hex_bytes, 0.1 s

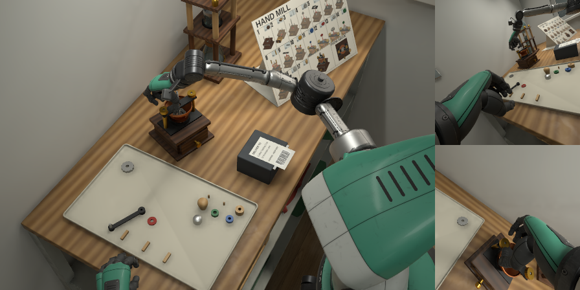R -163 985 931, -1 100 -1, -87 0 50, 18, tips 17 23 107, 17 70 108, 6 43 74, -10 41 66, -22 39 59. L -202 1035 453, 13 83 54, 20 51 -84, 16, tips 15 -32 124, 21 -62 125, 4 -62 125, -13 -63 122, -28 -65 109. Base. Camera 2004, -1 78 63, 100 1 0

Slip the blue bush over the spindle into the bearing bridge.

84279A7D8812806763CDC800800800800800800800800800800800800800800800800800800800800800D60800800800800800800800800800800800800800800800800800800
